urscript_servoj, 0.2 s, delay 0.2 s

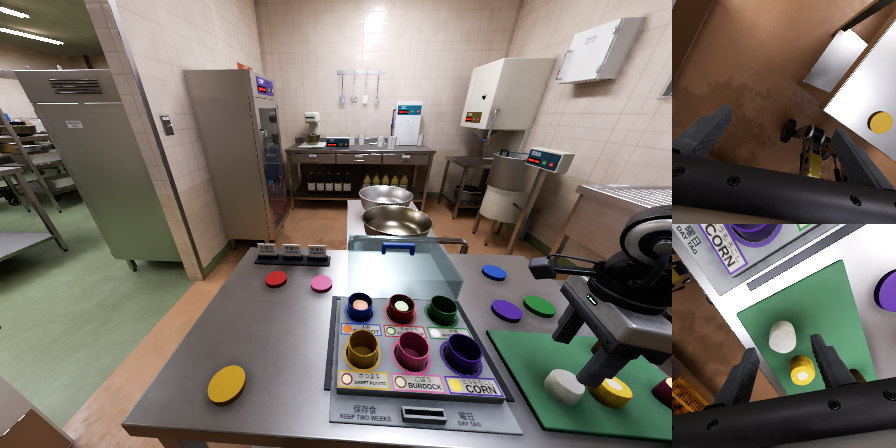R joints 81 91 -76 122 -87 94 -36, 322 -384 100, 1 0 -100, 93 -37 1, 58. L joints 104 94 -73 118 -81 112 40, 307 428 219, 14 4 -99, 26 -96 -1, 110. Torso joints 378. Base. Camera 131 -6 432, 89 -6 -45, -7 -100 0
servoj([1.4216, 1.5810, -1.3233, 2.1369, -1.5184, 1.6445, -0.6330]) # right
rq_move(121) # right
servoj([1.8208, 1.6411, -1.2753, 2.0664, -1.4172, 1.9506, 0.7068]) # left
rq_move(0) # left
set_torso([0.378])
set_base([0.000, 0.000, 0.0000])

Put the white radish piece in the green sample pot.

servoj([1.4075, 1.6199, -1.3315, 2.1417, -1.5242, 1.6260, -0.6678]) # right
